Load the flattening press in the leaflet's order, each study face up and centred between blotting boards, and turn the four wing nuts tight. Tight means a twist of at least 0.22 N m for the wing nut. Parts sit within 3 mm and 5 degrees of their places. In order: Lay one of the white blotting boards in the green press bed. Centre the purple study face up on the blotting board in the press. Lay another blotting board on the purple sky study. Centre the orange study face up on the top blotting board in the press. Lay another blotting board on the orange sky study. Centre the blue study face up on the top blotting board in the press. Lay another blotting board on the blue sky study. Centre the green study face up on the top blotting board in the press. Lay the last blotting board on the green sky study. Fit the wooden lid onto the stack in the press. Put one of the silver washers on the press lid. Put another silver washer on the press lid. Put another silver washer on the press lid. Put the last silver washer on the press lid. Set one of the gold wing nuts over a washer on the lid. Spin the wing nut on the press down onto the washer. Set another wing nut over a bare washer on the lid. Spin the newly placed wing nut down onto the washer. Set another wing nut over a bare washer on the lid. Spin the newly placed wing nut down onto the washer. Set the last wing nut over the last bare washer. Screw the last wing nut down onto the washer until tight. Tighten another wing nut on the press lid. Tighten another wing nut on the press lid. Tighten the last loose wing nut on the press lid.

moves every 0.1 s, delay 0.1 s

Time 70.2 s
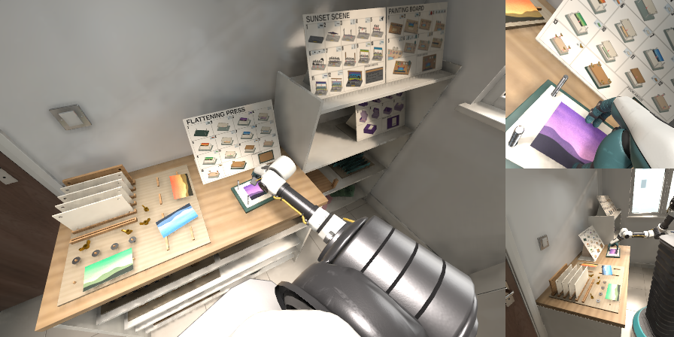C547 R514670386500600500450500587061t515509624i523584625m506586626r490542558l478541552e570623297 E460546

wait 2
Rt501505500i500499500m500497499l500500501
Rt501500500i500502500m500501499r500500502l501498502
Rt500495500i500507500m500504500r500499504l501497504
Rt500493500i500508500m500506500r500497505l500499504
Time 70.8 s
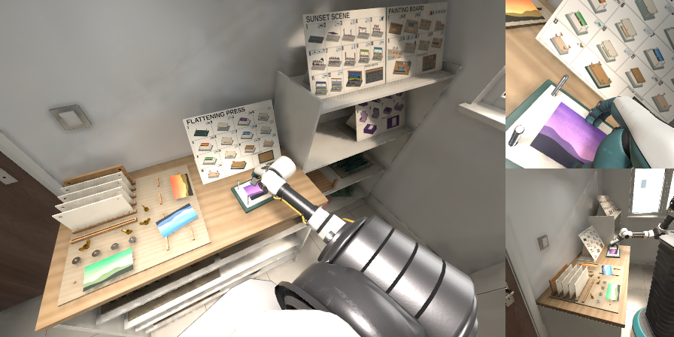C547 R514670386500600500450500587061t515509624i523584625m506586625r490542558l478541553e570623297 E460546

Rr500497504l500500503
Rm500502500r500499503l500500502
Rl500500502
hold
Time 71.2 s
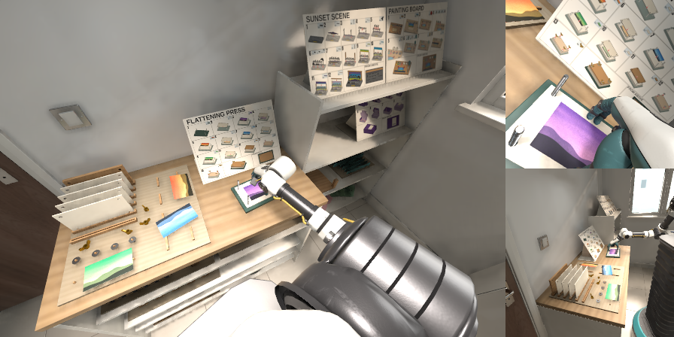C547 R514670386500600500450500587075t515502625i523592625m506592625r490539564l478539557e570623297 E460546

R499496500r500501501l501500502
R499492499
R499482499r500501501
R499469499
R499463500
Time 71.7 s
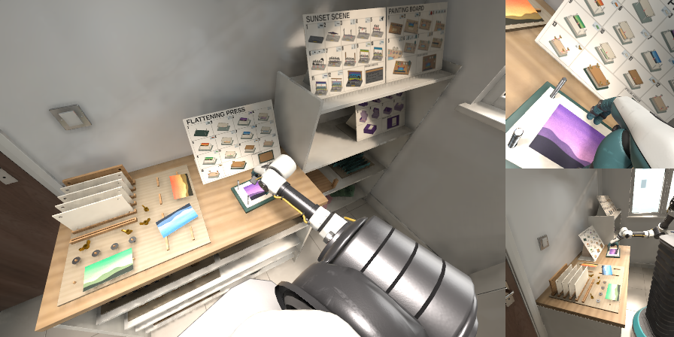C547 R514667386500600500450500587075t515502624i523592625m506592625r490540566l479539560e571622298 E460546

R500467499
R499476499
R499488499
hold
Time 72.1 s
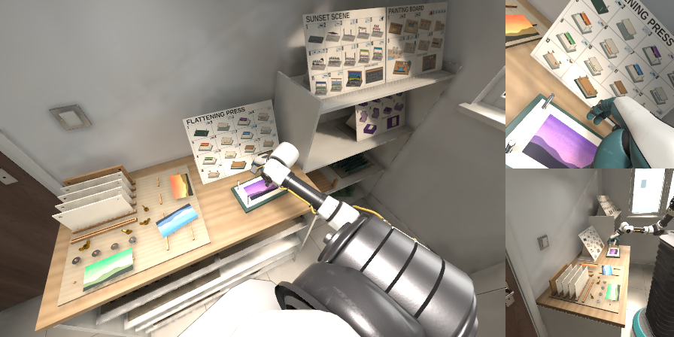C547 R514655386500600500450500587075t515502624i523592625m506592625r490540566l479539560e577616302 E460546

hold
R491495499t500505500i500494500m500494500
R482491500500500501500t500512500i500488500m500488500
R467486501500501501500i500488500m500488500
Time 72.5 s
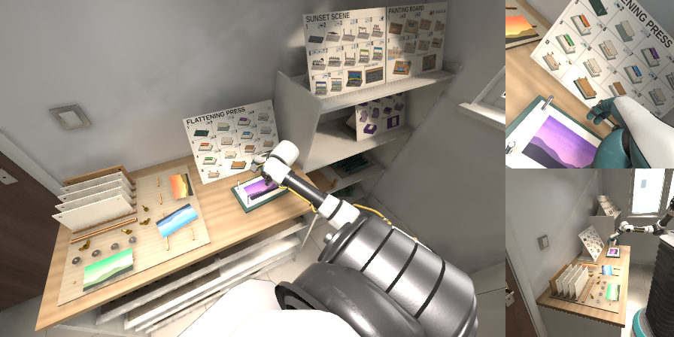C547 R513653386500600500450500587073t515503624i523591625m506591625r490540566l479539560e575616302 E460546

R455483502500501501500t500511500i500488500m500488500
R445482504500502502500t500510500i500488500m500488500
R440484505t500509500i500488500m500488500
R437487505500502501500t500510500i500489500m500489500
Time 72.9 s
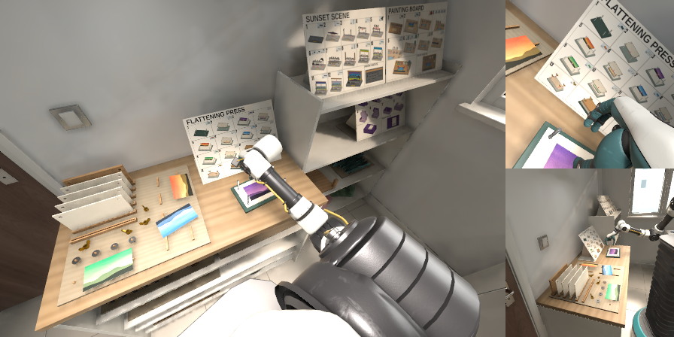C547 R497647387498600500452499588042t515517625i523574625m506574625r490540566l479539560e553625304 E460546

R437489505500502500500t500510500i500495500m500495500
R437491504500502499500t500501500i500499500m500499500
R438491504501502498500t500508498i500494499m500494499r500500499l500500499
R438490504501502498500t500504500i500498500m500498500r499500500
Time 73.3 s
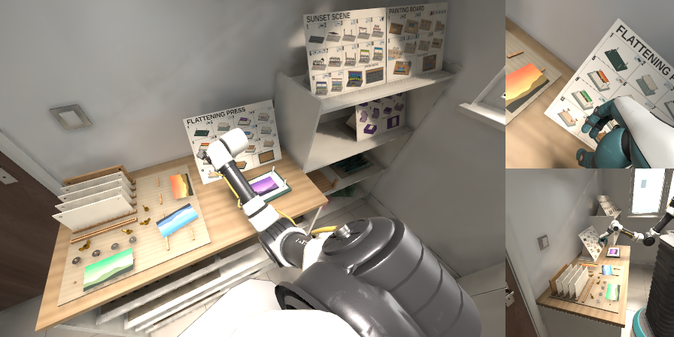C547 R475643389497600499454499589022t515527625i523564625m506565625r490540566l479539560e520625304 E460546

R439490505501503499500t501510498i500496499m500496499r500500499
R441490506t500500501i500501500m500501500r500500501
R446492506501502499500
R460494504t499497501l500500501
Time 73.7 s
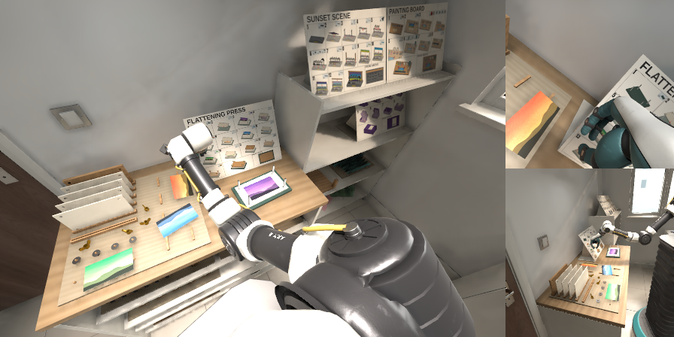C547 R447640392499600499457500590011t516534624i523561625m506561625r490540566l479539559e497615305 E460546

R474496502
R488497500
hold
hold
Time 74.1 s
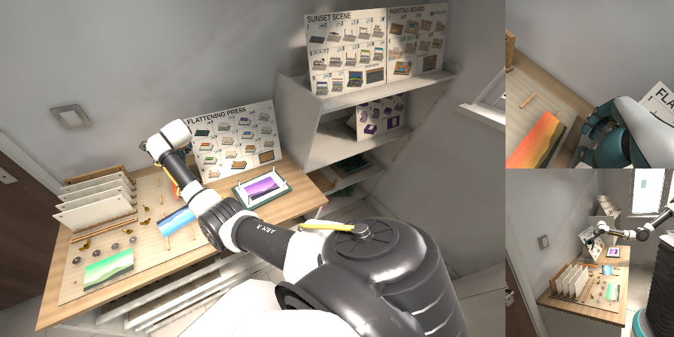C547 R434639394500600500458500591016t515531625i523562625m506562625r490540567l479539560e489606307 E460546

hold
hold
R500499499
B500502500
B501510500
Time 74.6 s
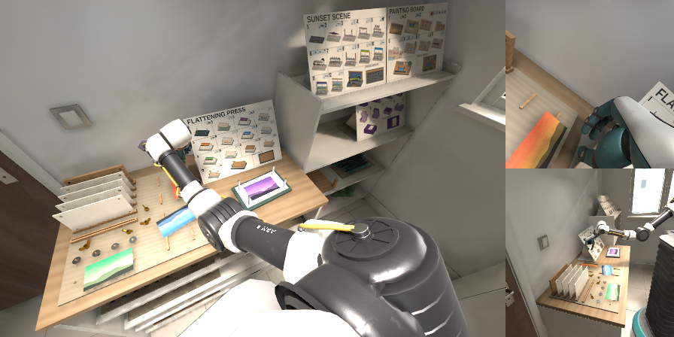C547 R434639394500600500458500591016t515531625i523562625m506562625r490540567l479539560e488607307 E460546

B503521500
B504532500
B505542500
B506550499
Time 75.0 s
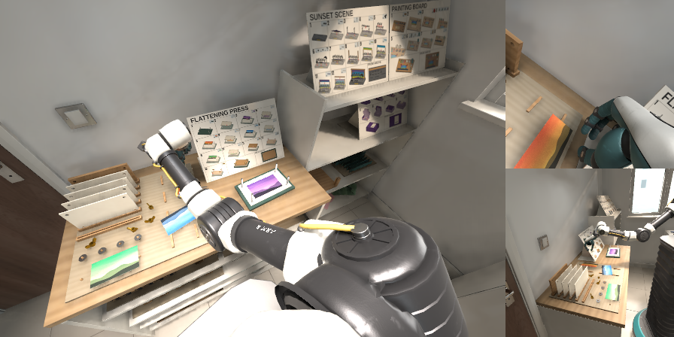C547 R433639393500600500458500591016t515531625i523562625m506562625r490540567l479539560e486606305 E460546

B508558499
B508564500
B508568500
B509570500
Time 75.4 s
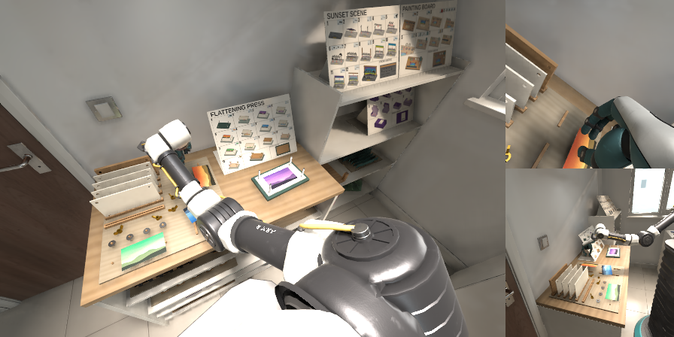C547 R434639393500600500458500591016t515531625i523562625m506562625r490540567l479539560e488606306 E460546

B509569500
B509568500
B508563499
B507557499
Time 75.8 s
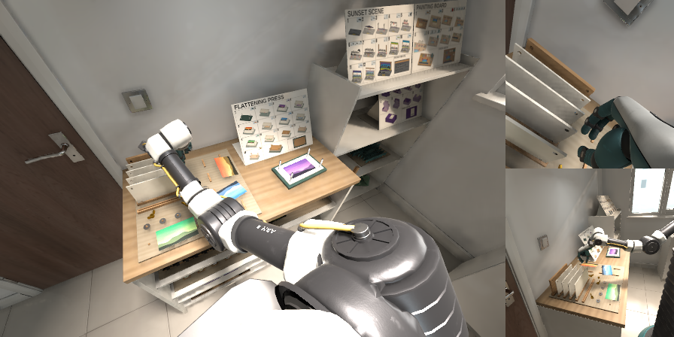C547 R434639394500600500458500591016t515531625i523562625m506562625r490540567l479539560e486607305 E460546

B506550500
B505542500
B504533500
B502521500
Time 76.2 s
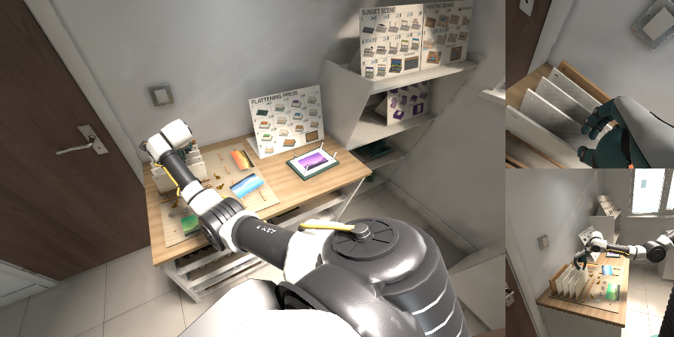C547 R435639394500600500458500591016t515531625i523562625m506562625r490540567l479539560e490607308 E460546

B501510500
hold
hold
hold
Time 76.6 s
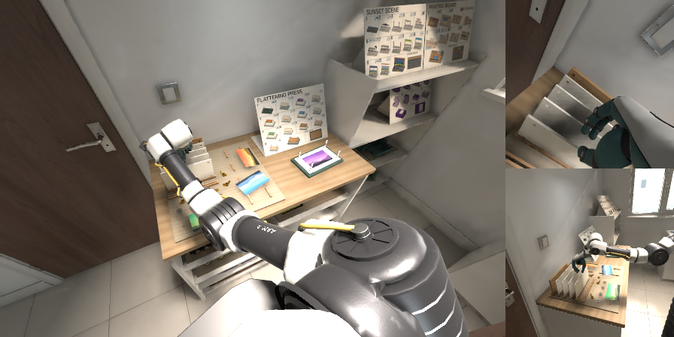C547 R435639394500600500458500591016t515531625i523562625m506562625r490540567l479539560e490607308 E460546

hold
hold
hold
hold
